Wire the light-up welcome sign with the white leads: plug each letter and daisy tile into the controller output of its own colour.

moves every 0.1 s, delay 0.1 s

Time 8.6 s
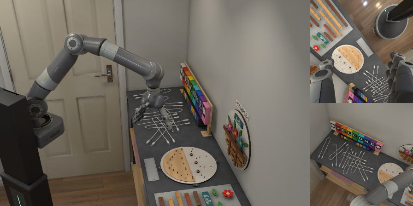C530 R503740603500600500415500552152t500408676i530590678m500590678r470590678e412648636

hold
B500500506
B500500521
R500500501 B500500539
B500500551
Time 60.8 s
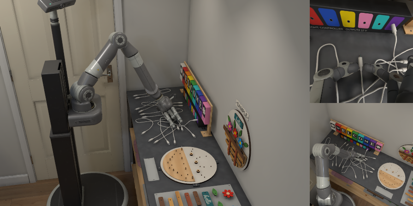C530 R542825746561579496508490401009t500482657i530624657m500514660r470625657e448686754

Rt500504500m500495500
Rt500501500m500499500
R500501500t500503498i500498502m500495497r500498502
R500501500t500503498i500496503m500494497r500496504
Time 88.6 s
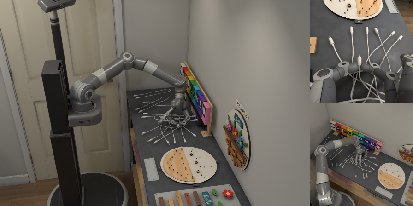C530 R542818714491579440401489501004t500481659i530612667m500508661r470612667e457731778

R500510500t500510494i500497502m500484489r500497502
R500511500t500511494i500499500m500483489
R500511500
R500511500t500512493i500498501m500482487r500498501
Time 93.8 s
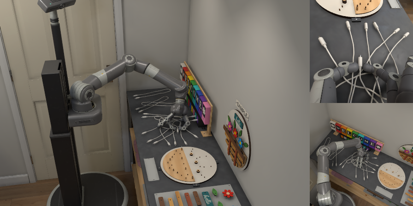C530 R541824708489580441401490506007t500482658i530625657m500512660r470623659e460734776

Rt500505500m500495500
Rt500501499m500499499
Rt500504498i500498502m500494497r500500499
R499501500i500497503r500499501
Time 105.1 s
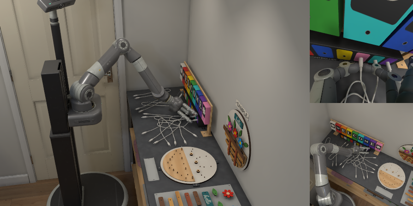C530 R568818747581558494512473404005t500483657i530626655m500512659r470627655e451702769

R507500500
R506499500
hold
hold
R503500499t500509495m500484491
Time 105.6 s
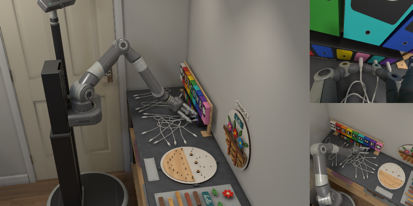C530 R567818747581558494512473404005t500483657i530626655m500512659r470627655e450702769

R501500499t500500499m500499500
Rt500499500m500501500
R500499501t500498500m500502500
R493494499500501502500t500497500m500503500
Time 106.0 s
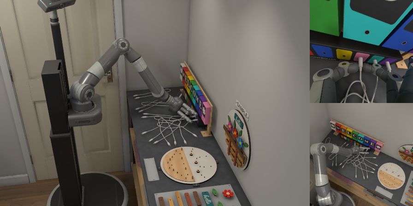C530 R567818747581558494512473404009t500481657i530626655m500513660r470627655e450702769

R485488497500501505500t500494501m500508500
R477482496499503510500i500499501r500499501
R474480495498505515500t500498501
R475480490498508518500m500502500
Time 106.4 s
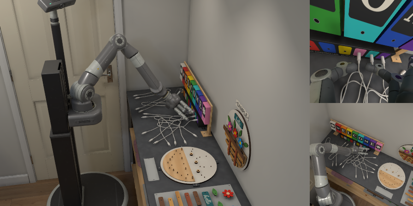C530 R560812746575566491511474404020t500477657i530626656m500520660r470626656e446694766

R478481481500512519500i500499501r500499501
R487483470502518514500
R496486460504522508500
R505490452505525502500
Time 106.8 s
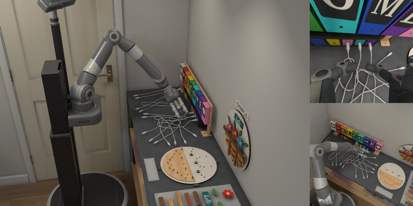C530 R551804733553582477492478403021t500477658i530625657m500521660r470625657e440684760

R513492446505528497500e515513501
R515496446504528495500e518518504
R514499450503525494500e519522507
R513507460502520495500e521524507
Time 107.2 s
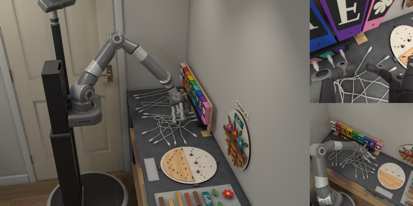C530 R557802709546581462452487413021t500477658i530625657m500521660r470625657e447691761

R512516470501514496500e521525505
R510525480500508498500e521525503
R508529488500503499500e519523501
R504519494e511513500
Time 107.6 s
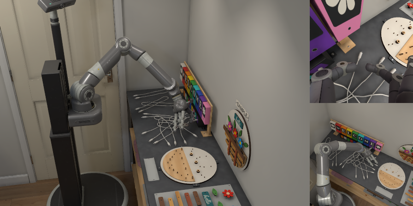C530 R561810700542580457440489421021t500477658i530625657m500521660r470625657e455699762

Re503504500
R499499501
hold
hold
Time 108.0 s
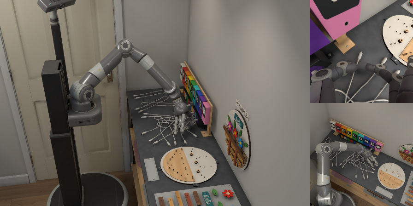C530 R561813699543579457440490421021t500477658i530625657m500521660r470625657e457703762

R500500500
hold
R501500501
hold
R500500501
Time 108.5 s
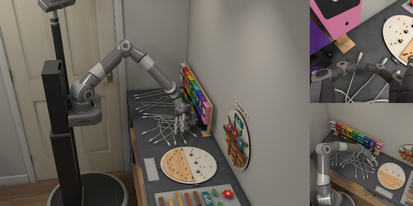C530 R562814699543580457440490421021t500477658i530625657m500521660r470625657e457703762

hold
hold
R506509495
R512517490
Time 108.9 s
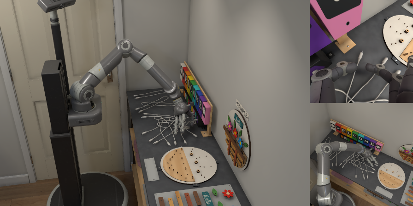C530 R562814699543580457440490421021t500477658i530625657m500521660r470625657e457703762

R513519489
R510517492500500500500
R505515496
R503513498
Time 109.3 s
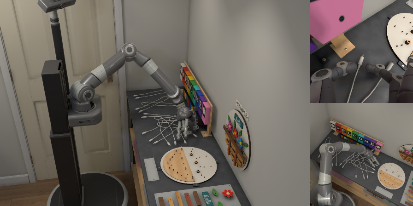C530 R566821695542580457440489421021t500477658i530625657m500521660r470625657e464709760

R501508499
R500502499
hold
hold
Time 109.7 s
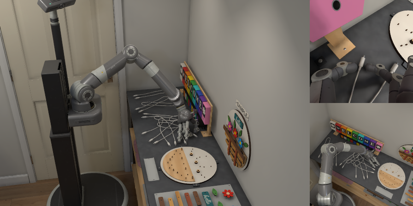C530 R567825695543580457440490421020t500477657i530625657m500521660r470625657e466712759

Rt500504500m500495500
hold
Rm500495500
Rt500503501m500495500
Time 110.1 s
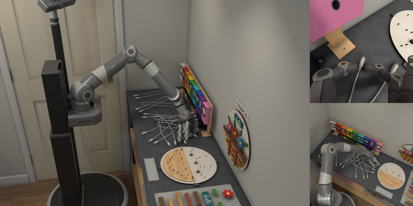C530 R567825695543580457440490421013t500481657i530625657m500517660r470625657e466712759

Rt500503501m500495500
Rm500495500
R500501499t500504500m500495500
Rt500504500m500495500
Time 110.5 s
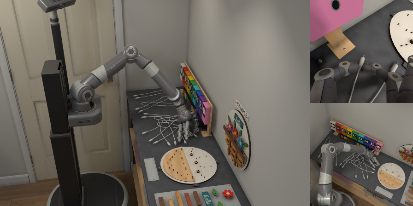C530 R567825695543580457440490421005t500483658i530625657m500512660r470625657e466712759

Rt500503498i500499501m500494496r500499501
Rt500509494i500493506m500483488r500496503
Rt500516489m500473479r500492506
Rt500518488i500492506m500471478r500492506
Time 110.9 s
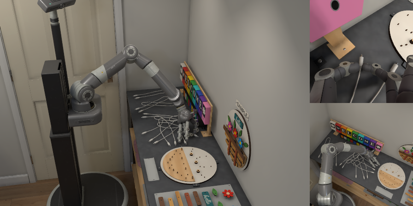C530 R567825694543580457440490421004t500483658i530621660m500511660r470623659e466712759

R500498501t500520487i500492506m500470478r500492506
R500494501i500492506r500492506
R500490500i500492505r500492506
R500488500t500519487i500492505m500472479r500492505
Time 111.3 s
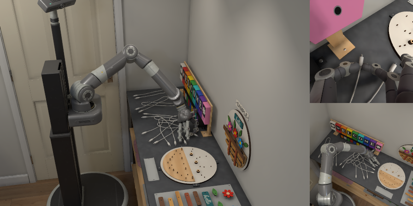C530 R567823694542580457440489421004t500484659i530612667m500511661r470615665e465711759

R501488500t500515490i500492505m500476484r500492505
R500489500t500512492i500492505m500481488r500492505
R500491500t500510494i500492505m500485491r500492505
Ri500492504r500492505
